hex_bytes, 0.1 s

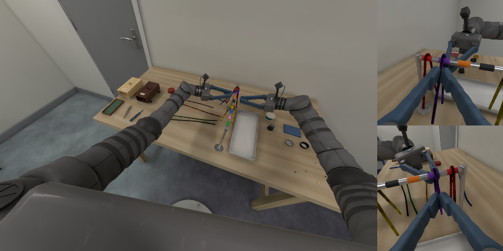R 305 473 554, -80 30 52, 53 -6 85, 0. L 232 457 582, 99 10 -3, -5 16 -99, 2. Camera 619, 0 79 61, 100 0 0

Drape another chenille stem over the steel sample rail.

800800800800800800FFF800800800800800800D6F
